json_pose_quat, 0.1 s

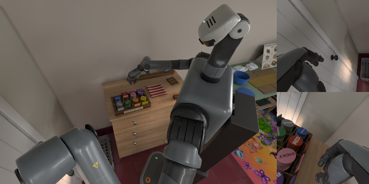R 537 -305 123, 1 6 -100, 83 55 5, 14, tips 17 32 124, 25 62 124, 6 61 124, -13 40 67. L 398 457 457, 0 0 -100, -100 0 0, 96, tips 17 13 122, 29 -106 123, 6 -107 125, -18 -107 121. Base. Camera 116 473 920, 30 -63 -72, -89 -45 2
{"right": {"position": [0.537, -0.305, 0.123], "rotation": [0.009, -0.473, -0.881, -0.032], "gripper": 0.014, "thumb": [0.017, 0.032, 0.124], "index": [0.025, 0.062, 0.124], "middle": [0.006, 0.061, 0.124], "ring": [-0.013, 0.040, 0.067]}, "left": {"position": [0.398, 0.457, 0.457], "rotation": [0.000, 0.707, -0.707, 0.000], "gripper": 0.096, "thumb": [0.017, 0.013, 0.122], "index": [0.029, -0.106, 0.123], "middle": [0.006, -0.107, 0.125], "ring": [-0.018, -0.107, 0.121]}, "base": [0.000, 0.000, 0.000]}

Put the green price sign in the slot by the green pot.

{"right": {"position": [0.540, -0.329, 0.123], "rotation": [0.002, -0.544, -0.839, -0.032], "index": [0.025, 0.062, 0.125], "middle": [0.006, 0.061, 0.125]}, "left": {"position": [0.397, 0.457, 0.457]}}
